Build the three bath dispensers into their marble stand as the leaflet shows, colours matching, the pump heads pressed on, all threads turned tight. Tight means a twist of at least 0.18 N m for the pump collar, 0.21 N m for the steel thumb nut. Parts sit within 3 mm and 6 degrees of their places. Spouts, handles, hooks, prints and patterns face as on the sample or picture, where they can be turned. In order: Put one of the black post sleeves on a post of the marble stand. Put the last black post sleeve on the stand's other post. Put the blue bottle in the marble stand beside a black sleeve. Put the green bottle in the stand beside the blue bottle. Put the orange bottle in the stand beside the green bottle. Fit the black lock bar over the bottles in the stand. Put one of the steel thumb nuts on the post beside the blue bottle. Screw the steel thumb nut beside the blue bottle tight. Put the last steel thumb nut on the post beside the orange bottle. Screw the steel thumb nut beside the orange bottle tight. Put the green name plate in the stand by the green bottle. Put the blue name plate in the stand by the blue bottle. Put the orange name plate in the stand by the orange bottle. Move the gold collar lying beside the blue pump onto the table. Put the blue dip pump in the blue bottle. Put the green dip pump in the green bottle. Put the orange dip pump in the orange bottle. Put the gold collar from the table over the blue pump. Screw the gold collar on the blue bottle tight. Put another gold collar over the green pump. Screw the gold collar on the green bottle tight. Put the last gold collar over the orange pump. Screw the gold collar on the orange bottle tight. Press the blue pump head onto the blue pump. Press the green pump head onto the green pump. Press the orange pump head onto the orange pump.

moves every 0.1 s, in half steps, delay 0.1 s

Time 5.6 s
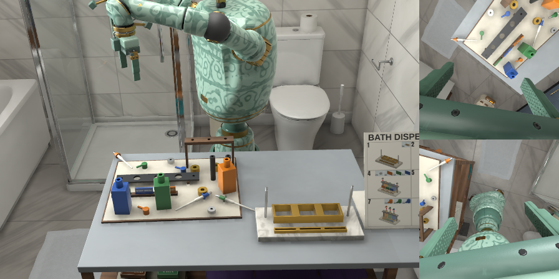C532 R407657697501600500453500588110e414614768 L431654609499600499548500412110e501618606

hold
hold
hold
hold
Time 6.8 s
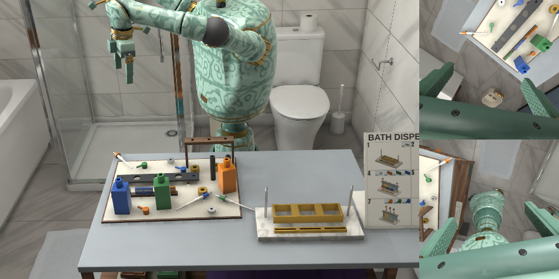C532 R407657696500600500452500588110e414614768 L424657612488599501544506410110e500620604

L452502522502508531500
L445498525502510536500
L441490527501512540500e498538482
L438478529501512547500
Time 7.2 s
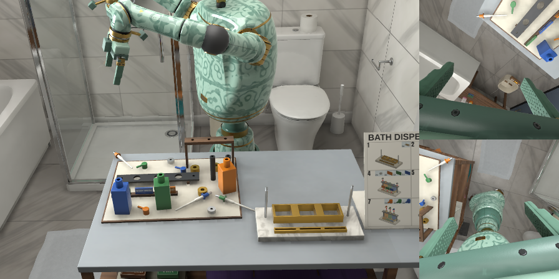C532 R407657696500600500452500588110e414614768 L413658617465594504535517408110e500625602

L435466530500514552500
L435450530500516559500
L440430529498516565500e507544480
L450412526496516571500e508550479
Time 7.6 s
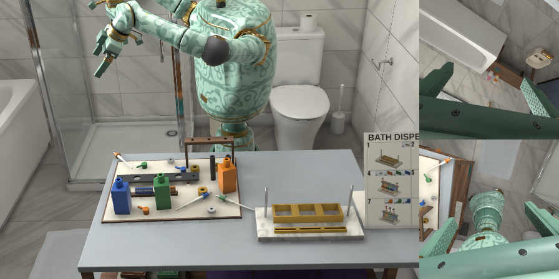C532 R407657696501600500452500588110e414614768 L399649623433574509516527405110e500633598

L461398517492514573500e513550478
L476388503486512576500
L489390487479508574500
L503396475472504571500e531534480
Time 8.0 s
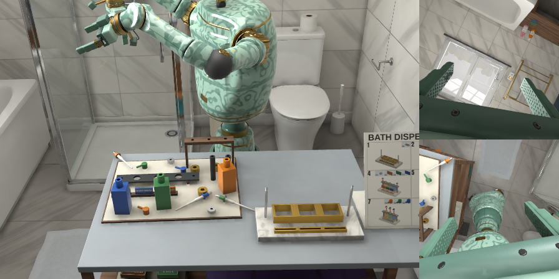C532 R407657696501600500452500588110e414614768 L392628626406532514493522403110e503643594

L518406468464502568500e536526481
L530416472456500565500e540522482
L540424485452502561500e542520483
L552436500447506558500e540524485
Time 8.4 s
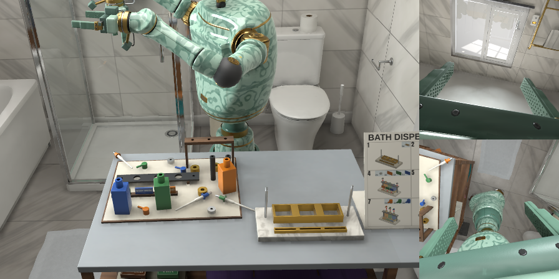C532 R407657696501600500452500588110e414614768 L396609620402488513488490401110e509648590

L560448516442508554500e542522486
L565466529438510549500e537516489
L568490539434514544500
L568514546429518538500e543512491
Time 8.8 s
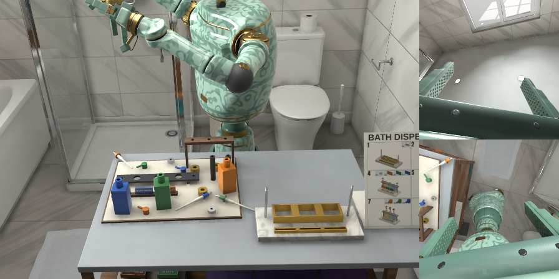C532 R407657696501600500452500588110e414614768 L409600624413461531495445417110e518651587

L566540549429518528500e542510493
L563566550426520518500e541508495
L559588542426520511500e541512495
L557610533423520504500e542510496
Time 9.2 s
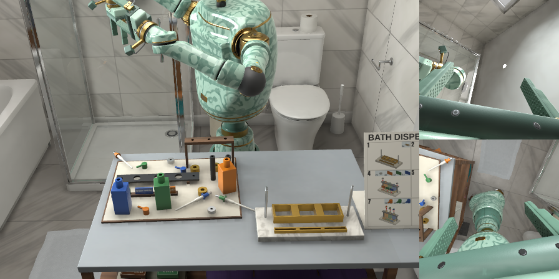C532 R407657696500600500452500588110e414614768 L422610634426471561500410456110e527654586

L553626518426520497500e541508497
L555636502427518489500e542502500
L556642486430516482500e539502501
L559642468433512474500e538500502
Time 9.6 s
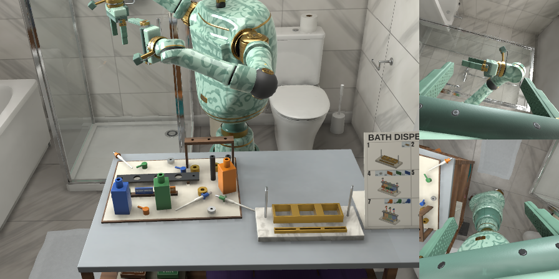C532 R407657696501600500452500588110e414614768 L434637636435510575495401509110e536656585

L561640452436508469500e535504503
L565630440440506467500e537500504
L569620431444504465500e534502504
L572608423448500463500e531500505
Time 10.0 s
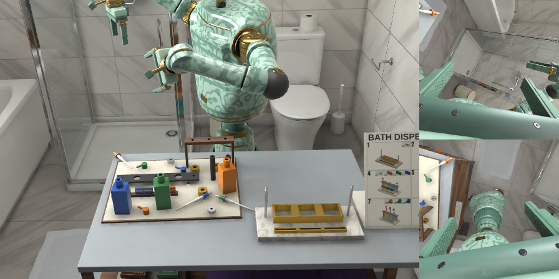C532 R407657696501600500452500588110e414614768 L447666625446555564477418552110e545656586

L573594422453496462500e528502505
L574580423459492461500
L576568424463490462500
L574554430467490464500
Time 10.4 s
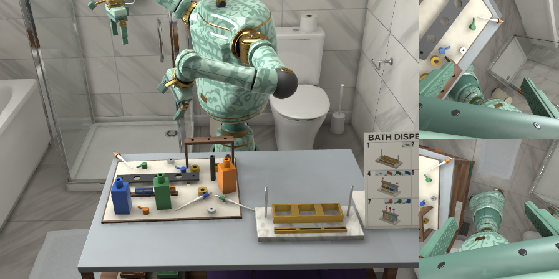C532 R407657696501600500452500588110e414614768 L462685609463584539456447573110e552657587

L571544435470488466500
L567534440472486470500
L561526448477486474500
L557520455480488476500
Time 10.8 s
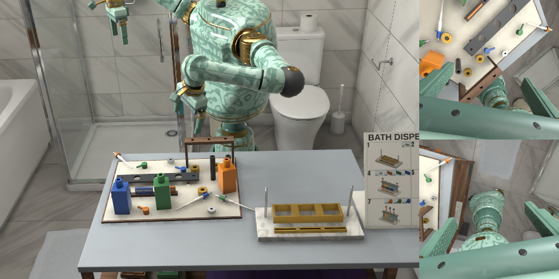C532 R407657696501600500452500588110e414614768 L477694595481597517440475576110e557656588

L551514463483488478500
L544510470487488481500
L537508475489490485500
L531506480491492489500
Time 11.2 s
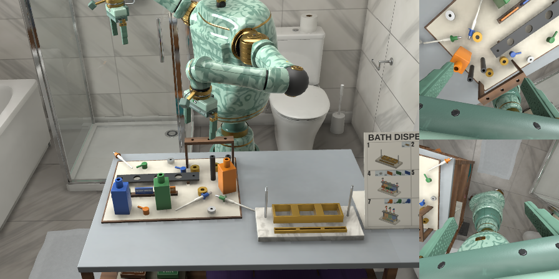C532 R407657696501600500452500588110e414614768 L487697587495600505431493572110e561656589

L524502487493494493500
L515500493495496494500
L507500497
L501500498
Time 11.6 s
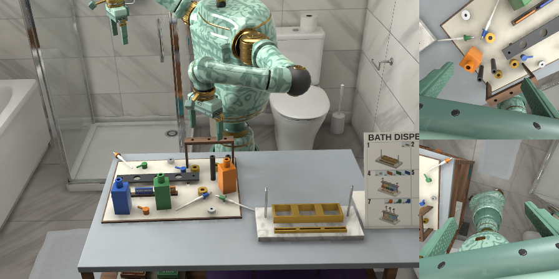C532 R407657696500600500452500588110e414614768 L491698584500600500428500569110e562656590

hold
hold
hold
L509500509500496500460
L516504516500492500460
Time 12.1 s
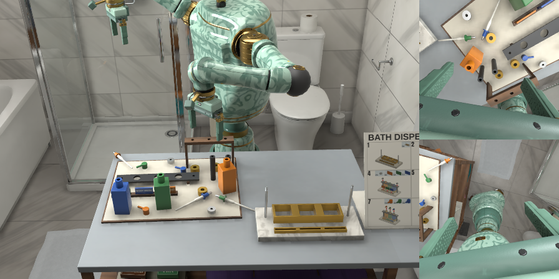C532 R407657696500600500452500588110e414614768 L491698584500600500428500569110e562656590

L524516522500484500460
L529530525500476500464
L534542529500468500500
L536550533500464500500
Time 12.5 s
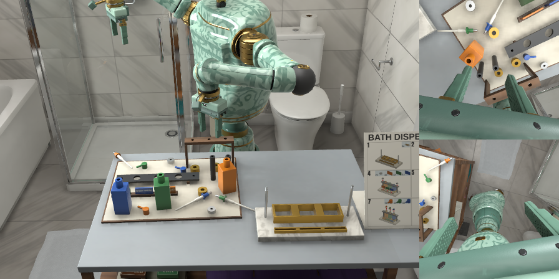C532 R407657696501600500452500588110e414614768 L495702588500600500421500561040e567656592

L537552534500462500500
L536552533500464500500
L532552530500464500500
L530550526500466500500
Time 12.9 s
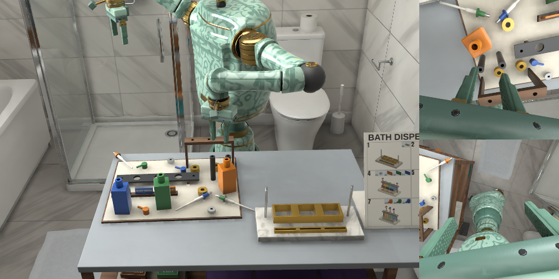C532 R407657696501600500452500588110e414614768 L503713595500600499407500538035e576656596

L524544522500472500500
L518538516502480501500
L512530511502488501500
L507520507
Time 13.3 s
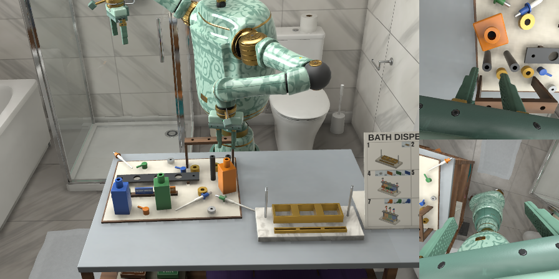C532 R407657696501600500452500588110e414614768 L508722599500600500402500519035e580656599

L503510502
hold
hold
hold
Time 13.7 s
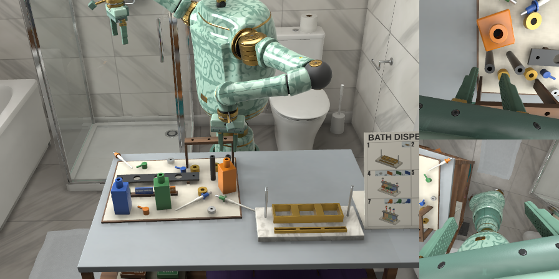C532 R407657696500600500452500588110e414614768 L509726600500600500401499516035e580656599

L500514500498498499500
L500532500
L500548500
L498552499
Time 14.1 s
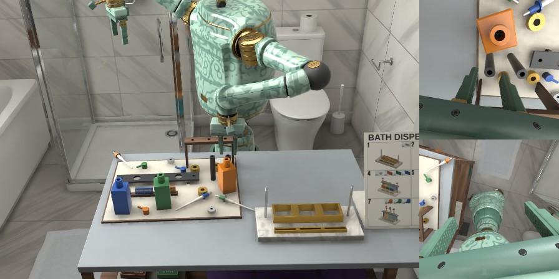C532 R407657696500600500452500588110e414614768 L509730600500600500401500515035e579656598

L501542498
L500528500500500500500
L502512501
hold
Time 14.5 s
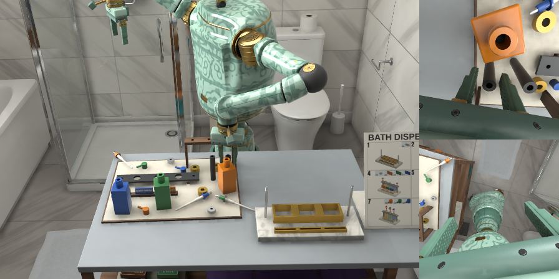C532 R407657696500600500452500588110e414614768 L509739600500600500401500515035e576657596

hold
L500498500500500500479
hold
hold
hold
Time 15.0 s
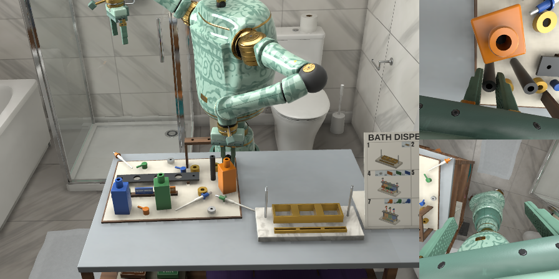C532 R407657696500600500452500588110e414614768 L509738600500600500401500515018e576657596

L502498501
L502490501500500500494
L499478502
L499468502
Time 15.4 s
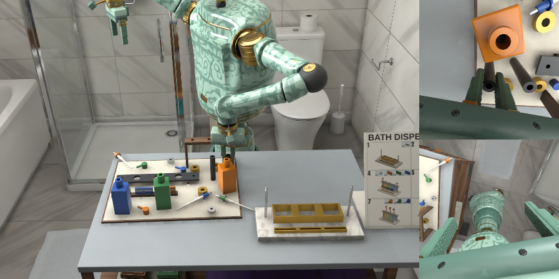C532 R407657696501600500452500588110e414614768 L509737600500600500401500515018e577657596

L500464500
L502470501
L502480501
L500490500
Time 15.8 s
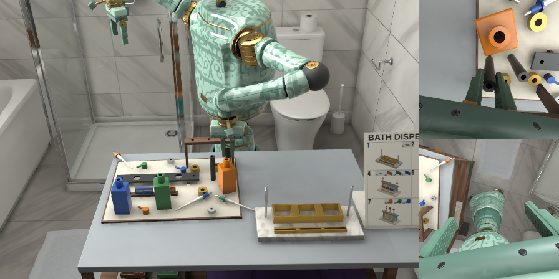C532 R407657696500600500452500588110e414614768 L509731600500600500401500515018e578656598

hold
hold
hold
L502484501
L502464501
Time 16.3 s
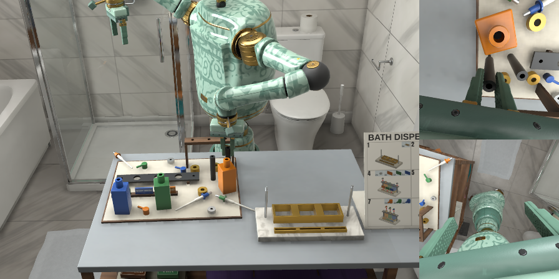C532 R407657696500600500452500588110e414614768 L509730600501600500401501515018e579656598

L500440500
L500418500
L501400498500498500500
L504392491500496500500
